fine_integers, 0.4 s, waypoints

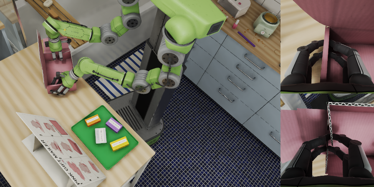R 424 -326 874, 0 0 -100, 21 98 0, 0, tips 19 4 141, 18 17 143, -18 6 140, -18 -7 141. L 523 -119 868, 71 -15 -69, -22 -98 -1, 5, tips 19 9 144, 18 -12 145, -18 -13 145, -18 11 142. Base. Camera 675 696 2157, -38 -38 -84, -85 50 15
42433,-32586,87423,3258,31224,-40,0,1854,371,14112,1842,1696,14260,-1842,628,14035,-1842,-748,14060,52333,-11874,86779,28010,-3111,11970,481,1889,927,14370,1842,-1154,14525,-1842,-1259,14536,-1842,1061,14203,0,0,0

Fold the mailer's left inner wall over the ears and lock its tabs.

42630,-32659,87274,3260,31272,42,0,1851,1845,13074,1842,-20,13560,-1842,-685,13414,-1842,619,13430,52227,-11625,84527,27645,-3226,12364,0,1840,506,14175,1842,247,13962,-1842,58,13946,-1842,1074,14198,5,-7,-2
